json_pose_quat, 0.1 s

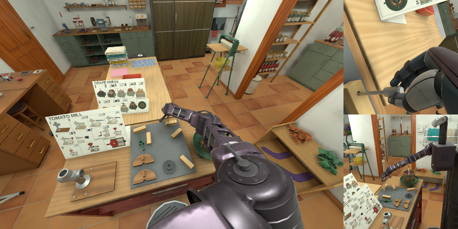R 617 -340 973, 0 -34 -94, 100 0 0, 7, tips 13 30 105, 20 50 106, 5 50 106, -8 33 50, -18 33 45. Base. Camera 118 -46 1613, 56 -37 -74, -55 -83 0
{"arm": {"position": [0.617, -0.340, 0.973], "rotation": [0.125, 0.695, 0.697, -0.122], "gripper": 0.007, "thumb": [0.013, 0.030, 0.105], "index": [0.020, 0.050, 0.106], "middle": [0.005, 0.050, 0.106], "ring": [-0.008, 0.033, 0.050], "little": [-0.018, 0.033, 0.045]}, "base": [0.000, 0.000, 0.000]}

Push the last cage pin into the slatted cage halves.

{"arm": {"position": [0.609, -0.342, 1.006], "rotation": [0.124, 0.695, 0.697, -0.123], "gripper": 0.000, "thumb": [0.013, 0.041, 0.101], "index": [0.019, 0.045, 0.104], "middle": [0.005, 0.045, 0.104], "ring": [-0.008, 0.034, 0.048], "little": [-0.018, 0.034, 0.043]}}
